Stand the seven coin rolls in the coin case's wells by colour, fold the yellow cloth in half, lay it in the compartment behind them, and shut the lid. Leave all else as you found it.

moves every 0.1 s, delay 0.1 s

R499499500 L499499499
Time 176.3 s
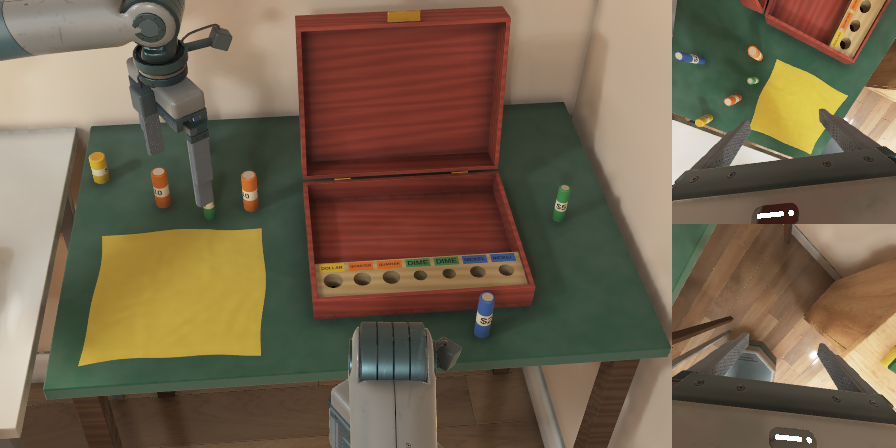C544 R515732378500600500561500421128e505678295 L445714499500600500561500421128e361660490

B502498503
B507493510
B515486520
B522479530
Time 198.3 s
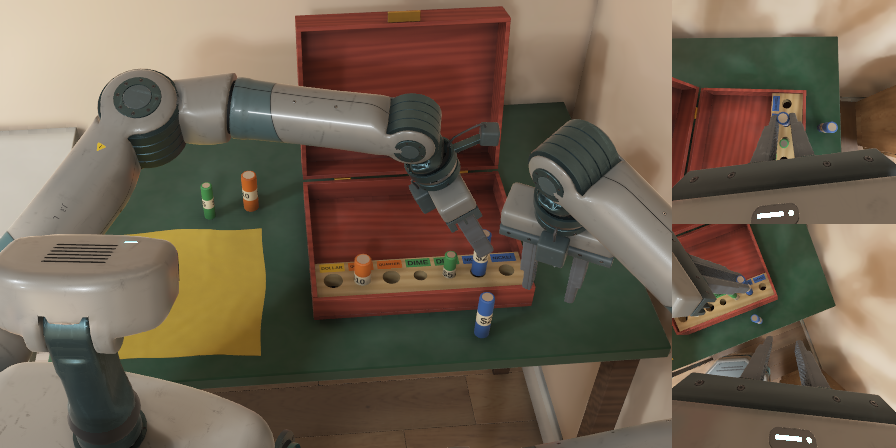C544 R569713445511597524591500458042e611682370 L555737487544589512527500404021e440674480

L499506499
L498506499
L498506499
L498505499
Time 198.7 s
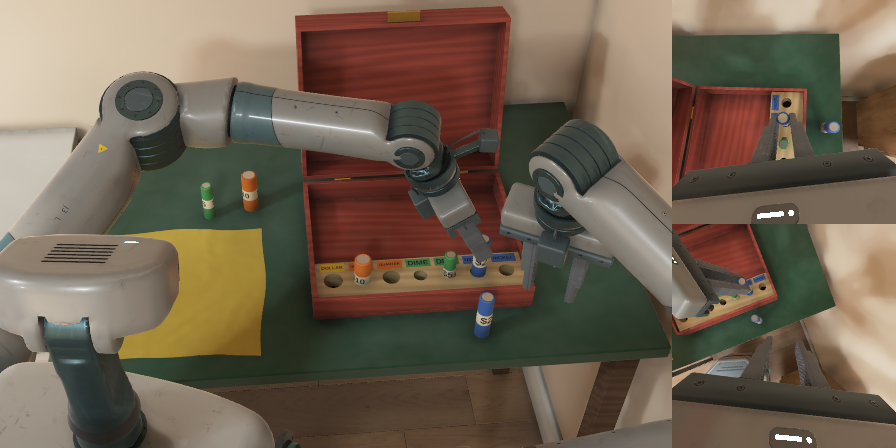C544 R569713445511597524591500458042e611682370 L555740487544589512527500404021e440675480

L499505499
L499505499
L499506499
L499506499
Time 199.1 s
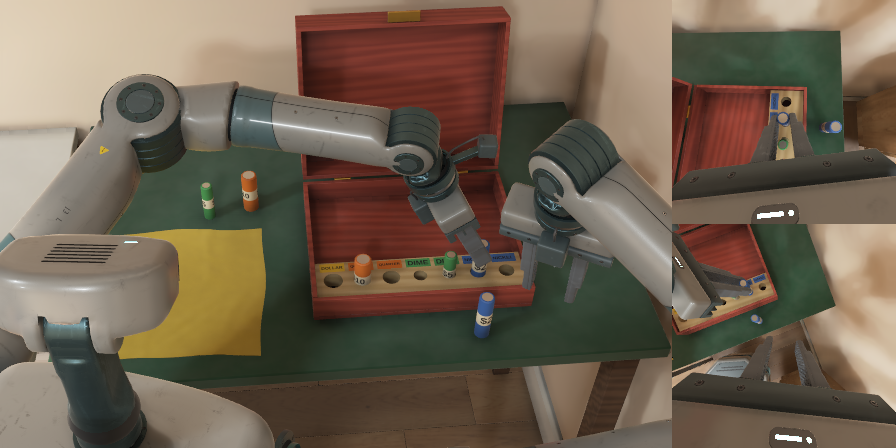C544 R569713445511597524591500458042e611682370 L555742487544589512527500404021e440676481

L499504499
hold
hold
hold
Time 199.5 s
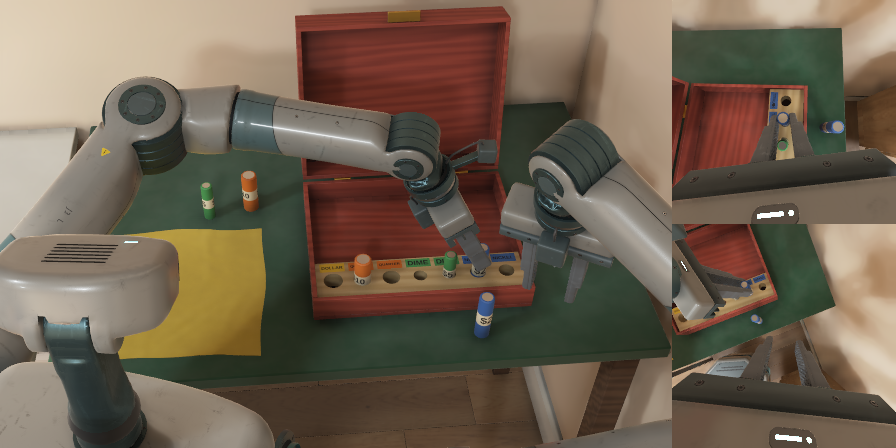C544 R569713445511597524591500458042e611682370 L555744487544589512527500404021e440678481

hold
hold
L498498500
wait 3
L498499499500500500512
hold
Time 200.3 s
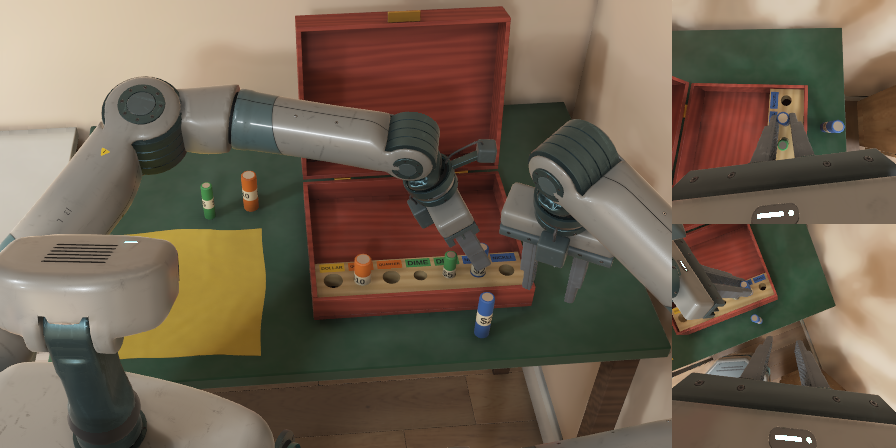C544 R569713445511597524591500458042e611682370 L555744487544589512527500404026e440678481

hold
hold
L499496500
L497482500e500490497
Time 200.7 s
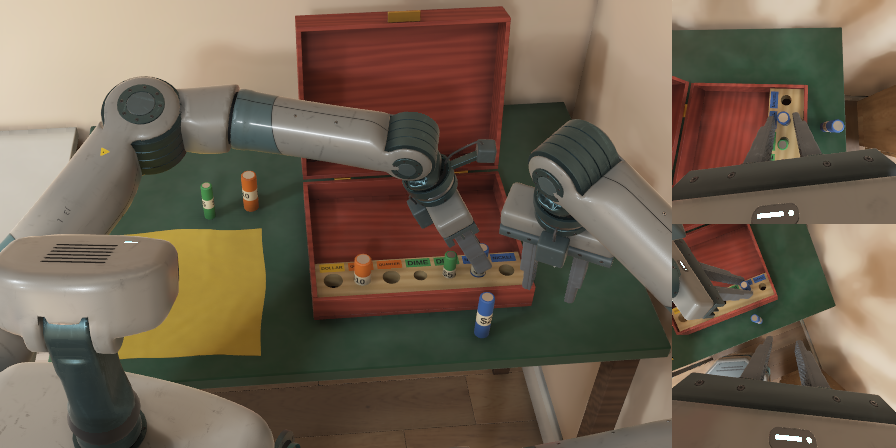C544 R569713445511597524591500458042e611682370 L555744487544589512527500404033e440678481

L491470501
L474468506500497501500
L455477512499495501500
L442487516499493502500e452485515
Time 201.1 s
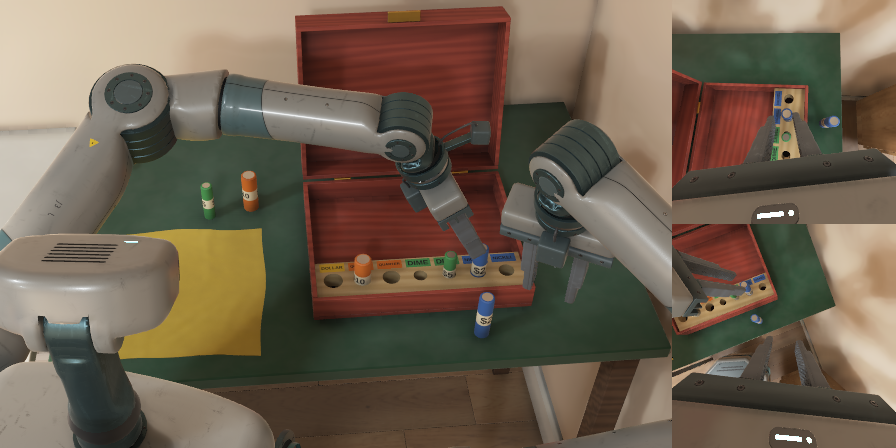C544 R569713445511596524591500458042e611682369 L548735489543589513529500404033e433671482

R495499502 L435496518499492502518e446488516
R484502510500498500500 L433500518498492502500e445489514
R471504519500496500500 L433501517498492502500
R456507529500494500500 L432502518498492503500
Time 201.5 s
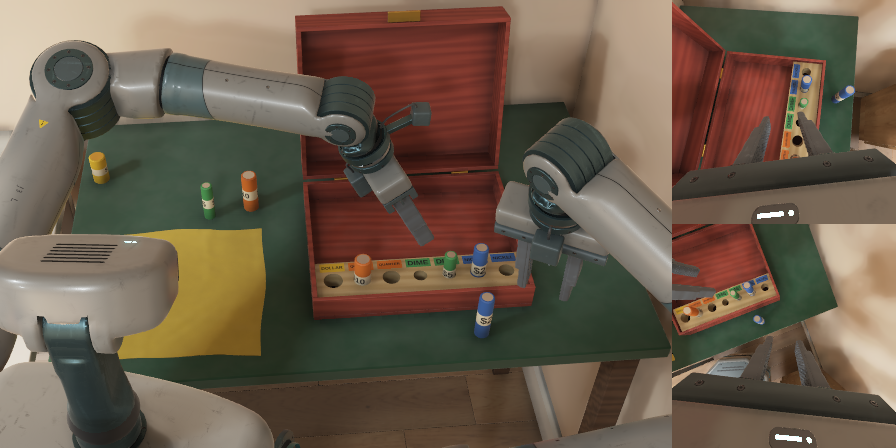C544 R567714446510597524591500459042e611682371 L529734495540590516537499407051e419668486

R447509535500493500500 L433502518498492503500
R442510538500493500500 L433502518498492503500e446497505
R441511538500493500500e477478559 L433502518498492503500e445497502
R440511538500493500500 L433502518498492503500e445498500
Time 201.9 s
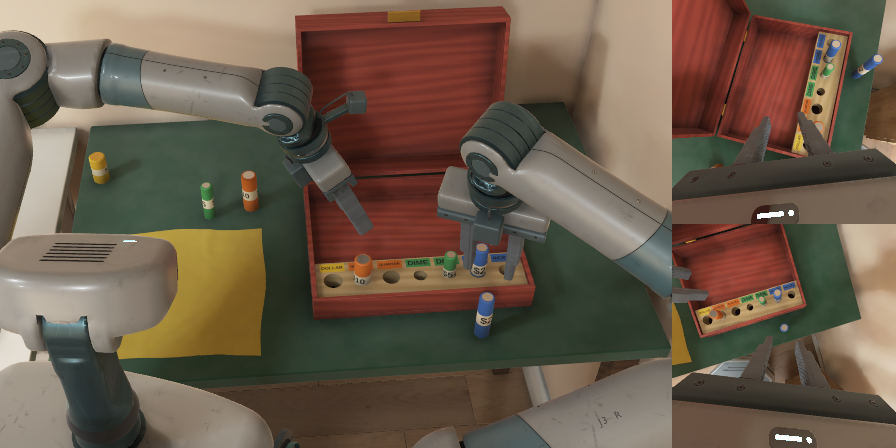C544 R547717460509597524594500467042e604673392 L503735502536592517547499412051e394665489

R440510538500493500500 L433502517498492503500e445501499
R440510539501492500500 L433502518499492502500e445503497
R441511539501492501500 L433503518499492502500e445504495
R441511539501492501500 L433503519499492503500
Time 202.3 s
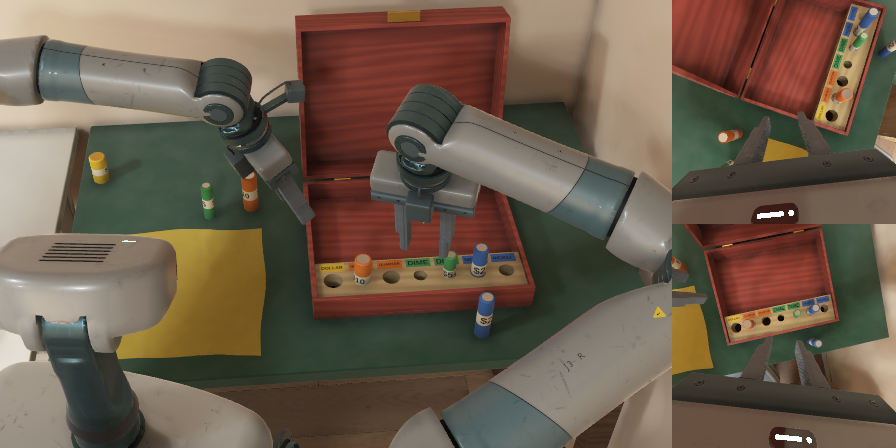C544 R527721473507597525597499476042e593667412 L481736508532593519555498416051e375666488

R441511539501493501500 L434502520498492503500
R441510539501493500500 L435502523498492503500
R440511539500493500500 L435503524498492502500e453510489
R441510539500492500500 L436503527499492502500e456509487
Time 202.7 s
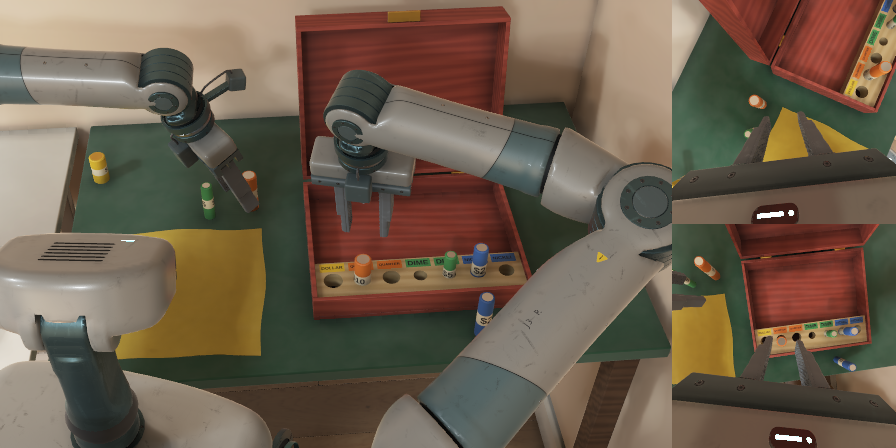C544 R507725487505597525599499484042e579666431 L459737516528594520562498422051e357669485

R441511539501492500500 L438503528499491503500e459509487
R441511539501493501500 L439503531499491503500e464511488
R442511539501493501500 L441502532499492503500e467512488
R442511539501493501500 L440503533499492503500e471512489
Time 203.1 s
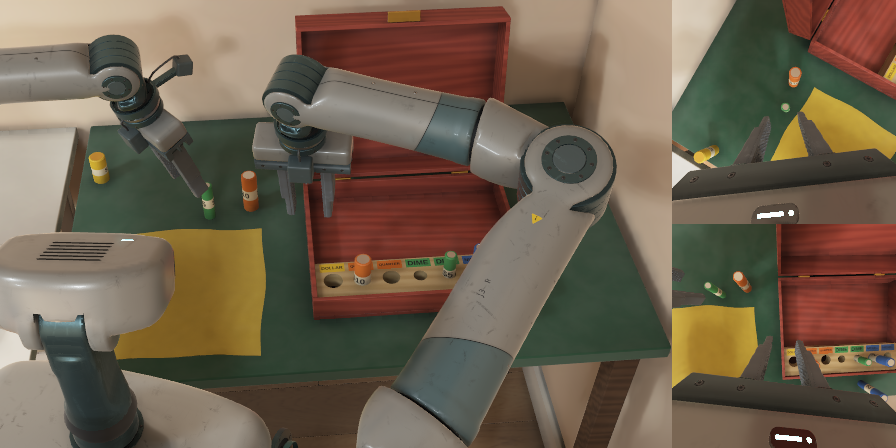C544 R489729499503597525600499491042e566666442 L440738525524595521569499428051e346671481

R442510539501492500500 L441503534499492502500e473512489
R442510539501492500500 L441503534499491502500e476511490
R442510538501492500500 L442503534499491502500e480510491
R443510538501493501500 L442503533499492503500
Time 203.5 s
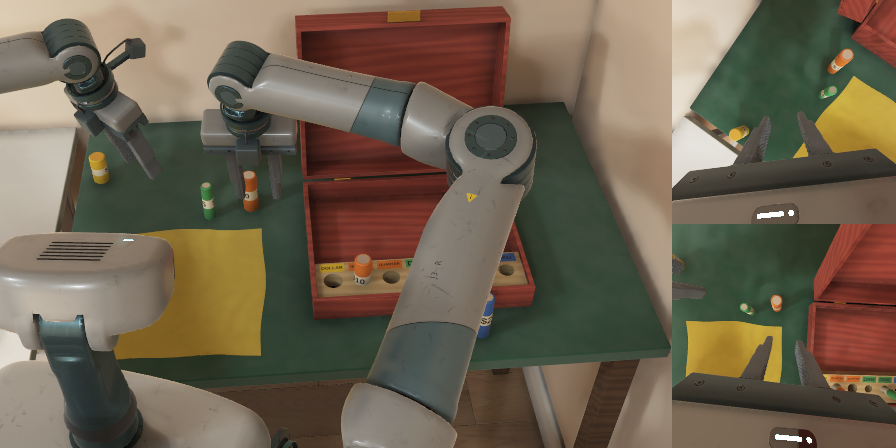C544 R467733514500597525600499501042e541670457 L417740538519596521577499436051e334676476

R446509536501493501500e442513521 L445503531499492503500
R455508531501494501500 L454502526499494502500
R467505523502496500500 L466501519499495502500
R482502513 L481499510
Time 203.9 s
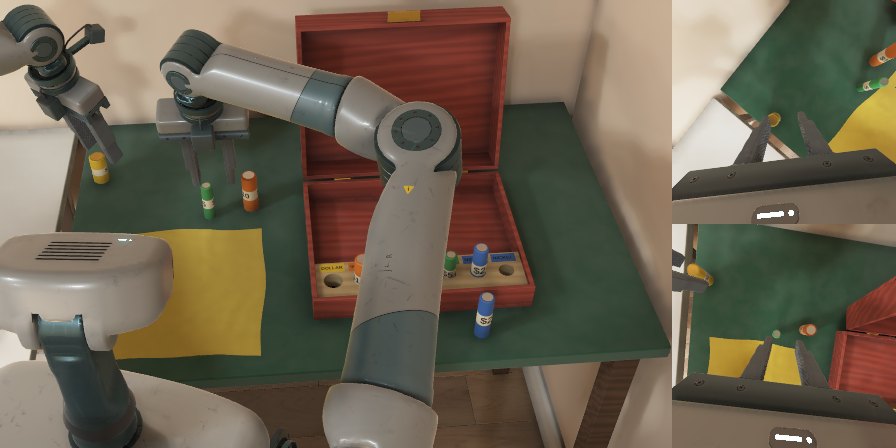C544 R451737524498597524600500508042e527673462 L402741547516596521581499441051e330678474

L492498504
R499499501
hold
hold
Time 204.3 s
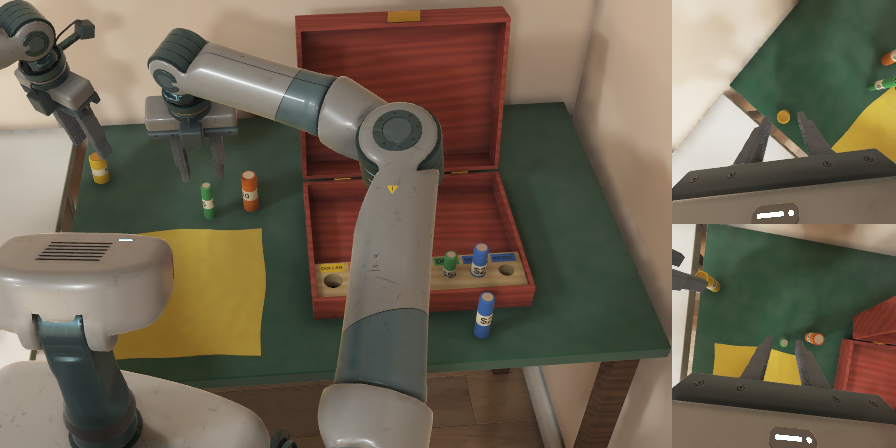C544 R448737526498597526600500509042e521674463 L398741549515597521582500443051e329679474

hold
L501499499
L502499498
R502499499 L503499498
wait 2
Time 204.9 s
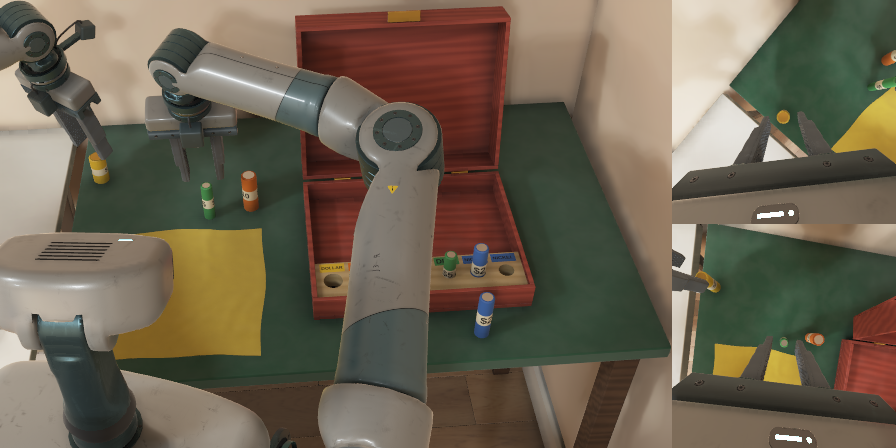C544 R448737526498597526600500509042e521674463 L399741549515597521582500443051e329679474

hold
R501501499
R501511499
R501523499500499501500
R501529499
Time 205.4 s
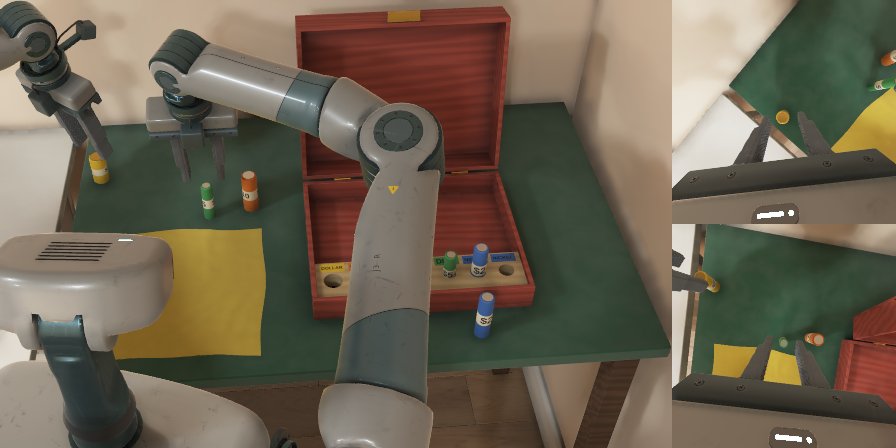C544 R448739526498597526600500509042e522676464 L399741549515597521582500443051e329679474

R501527499
R500518498500500500500
R500509498
hold
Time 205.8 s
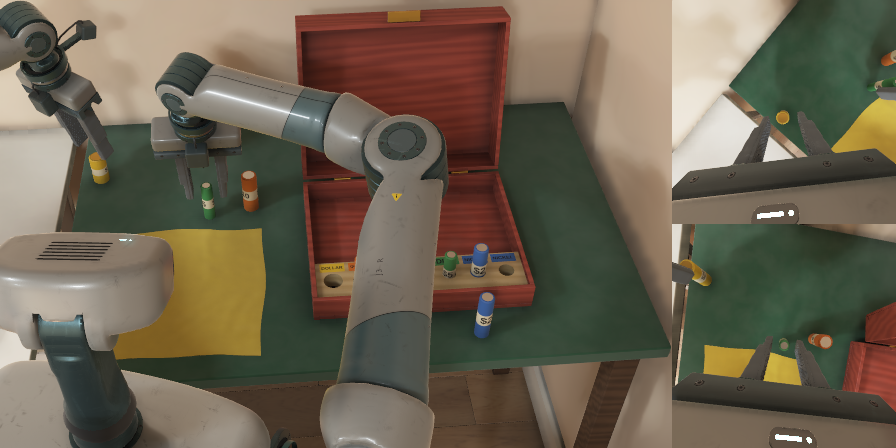C544 R448748527497597526600500510042e523681465 L399741549515597521582500443051e329679474

R501501499
hold
R501499499500500500460
R501499499500500500460
